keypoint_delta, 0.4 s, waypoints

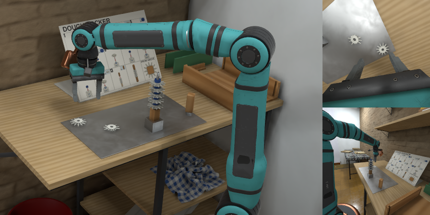R -189 883 1671, 1 100 0, -93 0 -37, 72. Camera 1820, 4 48 88, 100 -8 0

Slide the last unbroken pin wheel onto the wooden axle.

R472574501499499501500499499
